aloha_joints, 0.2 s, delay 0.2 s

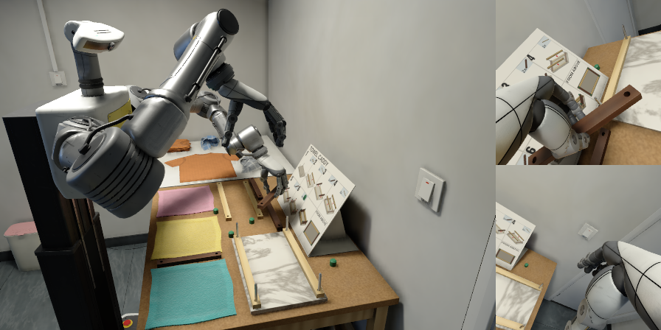R joints 73 78 -28 118 -96 100 -126, 499 -259 515, 0 0 -100, 100 0 0, 104, tips 9 -10 133, 25 112 135, 7 113 135, -11 113 131. L joints 56 62 -77 122 39 -49 54, 594 162 155, -1 -1 -100, -83 56 0, 19, tips 16 -34 134, 24 -69 135, 6 -69 135, -12 -68 131. Torso joints 785. Base. Camera 465 -1010 771, 3 92 -39, 100 -4 -2
[0.971, 1.091, -1.349, 2.126, 0.674, -0.848, 0.937, 0.18, 0.016, -0.034, 0.134, 0.024, -0.069, 0.135, 0.006, -0.069, 0.135, -0.012, -0.068, 0.131, 1.278, 1.368, -0.485, 2.059, -1.676, 1.754, -2.205, 1.00, 0.009, -0.010, 0.133, 0.025, 0.112, 0.135, 0.007, 0.113, 0.135, -0.011, 0.113, 0.131, 0.785, 0.000, 0.000, 0.000]

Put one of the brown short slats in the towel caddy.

[1.023, 0.934, -1.352, 2.073, 0.730, -0.869, 0.823, 0.04, 0.016, -0.055, 0.127, 0.023, -0.057, 0.131, 0.006, -0.064, 0.133, -0.012, -0.065, 0.131, 1.279, 1.367, -0.486, 2.059, -1.676, 1.754, -2.204, 1.00, 0.009, -0.010, 0.133, 0.025, 0.112, 0.135, 0.007, 0.113, 0.135, -0.011, 0.113, 0.131, 0.785, 0.000, 0.000, 0.000]
